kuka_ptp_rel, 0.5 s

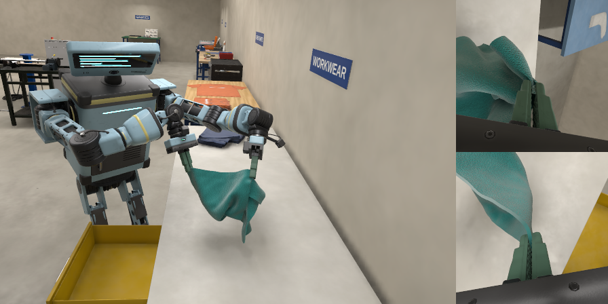R joints 102 2 -75 90 54 -101 80, 518 63 1092, 50 0 -87, 0 -100 0, 3. L joints 100 16 -45 39 76 -76 52, 741 167 1126, 41 -53 -75, 46 -59 67, 5. Torso joints 477. Base. Camera 1375 -561 1614, -67 64 -39, 67 74 5

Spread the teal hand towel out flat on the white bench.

R: GRIP(4.2)
L: GRIP(1.9)
